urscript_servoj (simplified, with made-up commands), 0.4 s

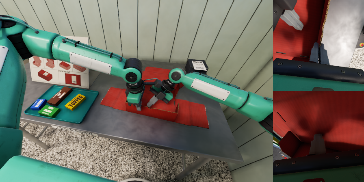R joints 75 27 -81 96 105 -70 71, 532 29 17, -27 52 -81, -20 -85 -48, 0. L joints 110 33 -112 120 100 -65 -10, 469 74 60, 1 -13 -99, -100 5 -1, 3. Torso joints 484. Base. Head 12 44. Camera 135 17 498, 70 15 -70, 21 -98 0
right: servoj([1.3114, 0.4692, -1.4193, 1.6694, 1.8346, -1.2271, 1.2350])
right: rq_move(255)
left: servoj([1.9220, 0.5692, -1.9540, 2.0934, 1.7477, -1.1342, -0.1821])
left: rq_move(249)
set_torso([0.484])
set_base([0.000, 0.000, 0.0000])
set_head([0.2079, 0.7676])

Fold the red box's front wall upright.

right: servoj([1.3577, 0.4493, -1.4101, 1.6373, 1.8787, -1.3194, 1.2364])
right: rq_move(227)
left: servoj([1.9232, 0.5780, -1.9437, 2.0918, 1.7750, -1.1393, -0.1834])
left: rq_move(255)
set_head([0.2091, 0.7674])
